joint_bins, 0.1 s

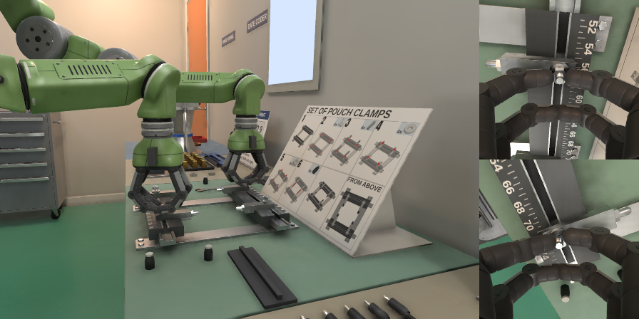R joints -19 -46 80 61 39 -116 78, 381 -91 58, 1 1 -100, 94 -34 1, 5, tips 14 -10 132, 18 12 133, -18 5 130, -18 -5 130. L joints -15 28 29 32 145 109 -17, 616 58 57, 1 0 -100, 100 5 1, 8, tips 19 12 132, 18 -13 131, -18 -5 129, -18 5 129. Torso joints 768. Base. Camera 323 -712 273, 33 93 -18, 94 -34 1

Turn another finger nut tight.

128 128 128 127 129 127 129 0 128 128 128 128 128 128 128 128 128 128 128 128 128 128 128 128 128 128 128 0 128 128 128 128 128 128 128 128 128 128 128 128 128 128 128 128
